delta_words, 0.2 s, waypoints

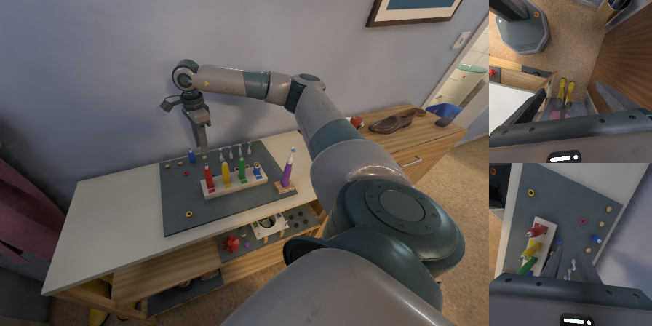R -161 447 548, 0 100 0, -56 0 83, 39. L -633 338 -117, 0 100 0, -72 0 -70, 128. Base. Head -44 44. Camera 594, 0 70 72, 100 0 0

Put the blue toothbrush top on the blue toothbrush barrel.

R left 26 down 8 away 21 ccw 32 L right 0 tipaway 0 B500500500
